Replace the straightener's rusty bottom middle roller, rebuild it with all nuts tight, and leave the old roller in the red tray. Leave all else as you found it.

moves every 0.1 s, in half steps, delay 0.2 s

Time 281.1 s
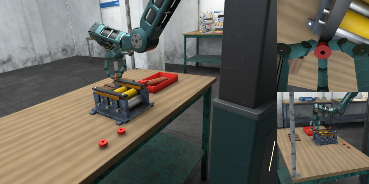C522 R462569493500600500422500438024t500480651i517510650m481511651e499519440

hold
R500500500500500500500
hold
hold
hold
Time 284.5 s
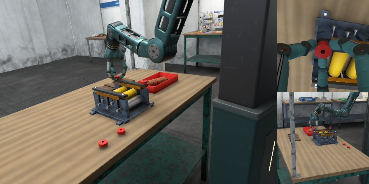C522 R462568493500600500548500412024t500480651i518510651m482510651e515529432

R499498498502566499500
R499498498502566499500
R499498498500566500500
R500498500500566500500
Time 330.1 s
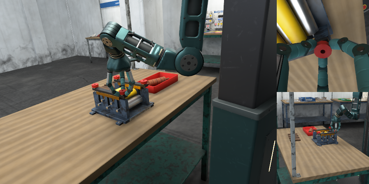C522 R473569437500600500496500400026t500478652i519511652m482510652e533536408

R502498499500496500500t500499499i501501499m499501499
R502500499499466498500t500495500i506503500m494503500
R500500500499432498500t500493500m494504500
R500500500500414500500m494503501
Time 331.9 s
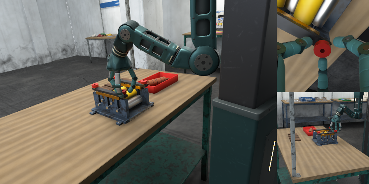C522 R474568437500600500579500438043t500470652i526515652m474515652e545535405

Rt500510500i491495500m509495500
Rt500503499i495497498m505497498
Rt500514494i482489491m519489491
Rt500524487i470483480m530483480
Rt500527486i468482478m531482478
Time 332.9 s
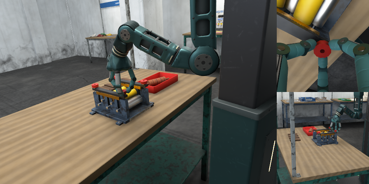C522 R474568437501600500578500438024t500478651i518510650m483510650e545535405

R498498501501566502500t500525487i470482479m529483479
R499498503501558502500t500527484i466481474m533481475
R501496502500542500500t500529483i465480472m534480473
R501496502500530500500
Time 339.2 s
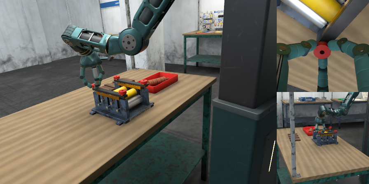C522 R440568466500600500444500417024t500479651i516509650m481511651e490518427

Rt500515493i482490490m520488489
Rt500499500i499500500m501500500
Ri501500500m499500500
Rt500499500i501501500m499501500
Rt500499499i501500499m499501499
R498500501500494500500t500498500i501501500m498501500
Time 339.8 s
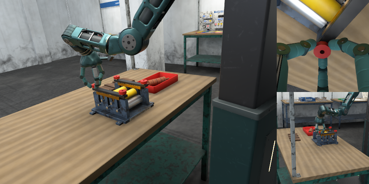C522 R440568466500600500443500417028t500477651i518511651m479512652e490518427

R498500501500462500500t500496500i502501500m497502500
R500500500500426500500t500497500i502501499m498501500
R502502499500406500500
R502500499500402500500i500500499
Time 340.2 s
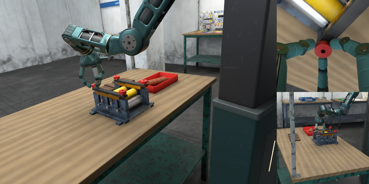C522 R439568466500600500459500409034t500475651i521512651m477513651e494521425

R503500501500402500500t500498501i502501502m499501501
R501500502500402500500t500497501i503502502m498501501
R501502502500402500500i504502502
R501500502501408502500t500498501m498501501
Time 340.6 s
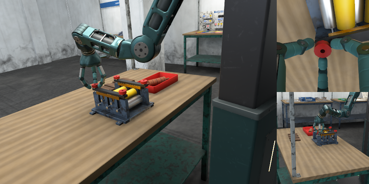C522 R439568466500600500527500404037t500473651i522513651m476514652e504527423

R500500500501440502500
hold
hold
hold
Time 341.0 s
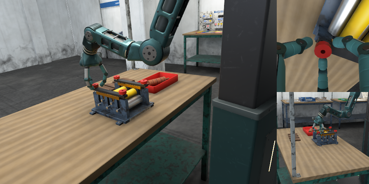C522 R439568466500600500572500431042t500470652i525515652m474515653e508528424

Rt500503500i499499501m503498500
Rt500508500i494496501m505497500
Rt500510500i491495500
Rt500505500i495497500m505497500
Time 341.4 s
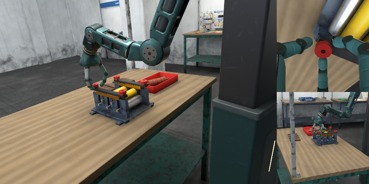C522 R439568466500600500572500431040t500472652i525515652m475514653e508528424

Rt500504500i496497500m505497500
Rt500506497i492495496m508496496
Rt500518491i478487487m520488488
Rt500520489i475485484m523487485
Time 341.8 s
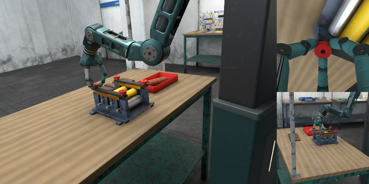C522 R439568466500600500572500430028t500478653i520511653m480511653e508528424

Rt500518491i478487486m520488488
R503498501t500520490i475486484m523487486
R503498501500504500500t500523488i471483480m527484482
R503498501500526500500t500527485i468481476m531482478
R502498499500550500500t500528484i466480475m532481476
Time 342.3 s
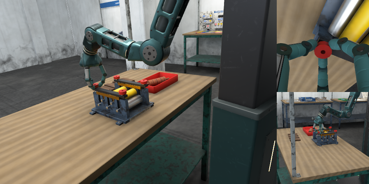C522 R439568466500600500572500430025t500480652i518510652m482511652e508529424

R502498499500564500500i467480475
R502496499500566500500t500527484
R502496499500566500500m532482477
R502496499500566500500
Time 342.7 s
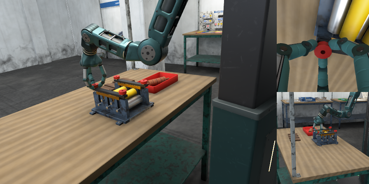C522 R439569466500600500549500413024t500480652i518510652m482511651e506528423

R502496499499566498500
R502498499499566498500
R502496499500568500500
R502496499500564500500
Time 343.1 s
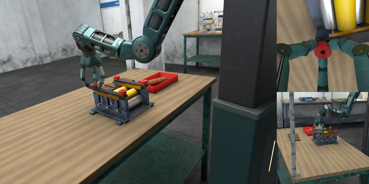C522 R439569466500600500499500400024t500480652i518510652m482511651e498524424

R502496499500550500500
R502496499500534500500
R502496499500526500500
R502496499500524500500
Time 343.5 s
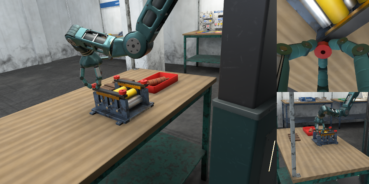C522 R439569466500600500461500408024t500480652i518510652m482511652e493520426

R502496499500524500500
R502496499500524500500
hold
R502498499500494500500
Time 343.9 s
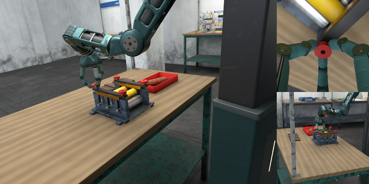C522 R439569466500600500448500415024t500480652i518510652m482511652e491519427

hold
R502498499
hold
hold
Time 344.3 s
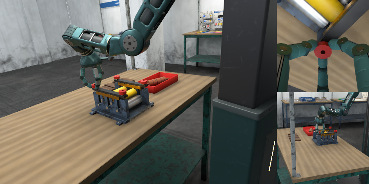C522 R439569466500600500449500414024t500480652i518510652m482511651e491519426

Rt500516492i480488488m519488489
Rt500502499i498499499m502499499
Rt500499500i501500500m499500500
Rt500499500i501501500m499501500
R502498499t500499500i501501500m499501500
R500492500t500498500i502501500m499501500
R500474500t500491500i507504500m493504500
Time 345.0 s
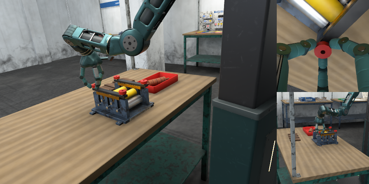C522 R440568466500600500449500414029t500478652i520511652m479512652e491519426

R502458499500498500500t500485500i512507500m488507500
R507448496500490500500t500482500i515509500m485509500
R512446492500480500500t500482500i517510500m484509500
R523454487500472500500t500483500i516509500m485509500
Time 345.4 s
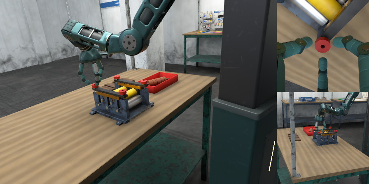C522 R440562466500600500449500414049t500466652i527516652m471517652e491519427

R531466482500466500500
R534474479500462500500
R534476479500462500500i503502500
R533478481499462498500
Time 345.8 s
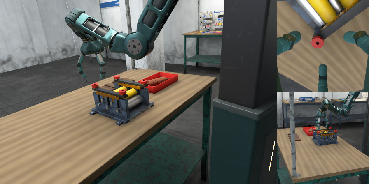C522 R445553463499600500469500405086t500448652i544525652m455526652e495522424

R533480481499462498500
R533482481500462500500
R533482481500464500500
R534480479500464500500
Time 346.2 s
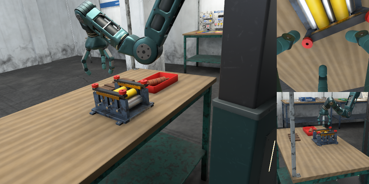C522 R452548458500600500499500400089t500447652i546527652m454526652e504527421

R534478479500464500500
R536478478500462500500
R538478477499464498500
R533482481499470498500
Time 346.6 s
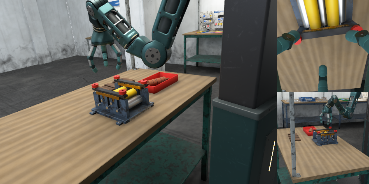C522 R459545454499600500522500403089t500447652i546527652m454526652e509530419

R526486485499478498500
R516492492500488500500
R505496497
hold
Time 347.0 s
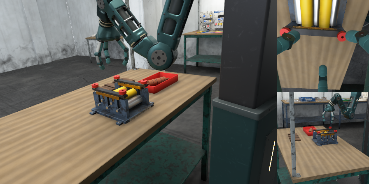C522 R465541451500600500541500409089t500447652i546527652m454526652e514531417

hold
hold
hold
hold
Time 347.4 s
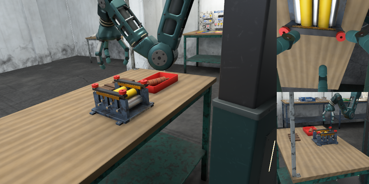C522 R465541450500600500542500409089t500447652i546527652m454526652e514532417

hold
hold
hold
hold
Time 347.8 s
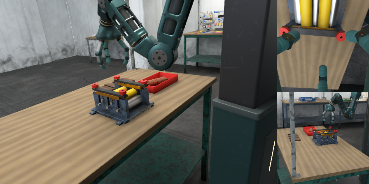C522 R465541450500600500542500409089t500447652i546527652m454526652e514532417

hold
hold
hold
hold
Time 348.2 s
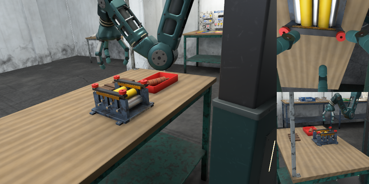C522 R465541450500600500542500409089t500447652i546527652m454526652e514532417

done
